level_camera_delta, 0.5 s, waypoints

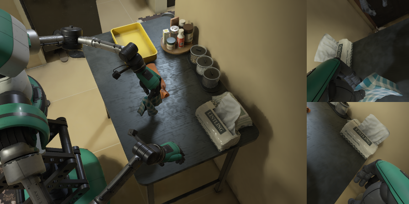R 32 1000 499, 1 100 -1, 80 0 59, 35, tips 15 22 124, 21 71 126, 4 71 125, -12 71 121, -28 74 109. L -35 970 795, 3 99 10, -79 -4 61, 0, tips 15 -36 124, 22 -51 126, 4 -52 126, -13 -47 121, -27 -49 109. Base. Camera 1127, -2 79 61, 100 2 0

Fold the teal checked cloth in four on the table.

R500500500500500500499t500500500m500501501l501500500 L521499499494459485499t502484494i499510496m500504498r500500500l500500500 B500500500
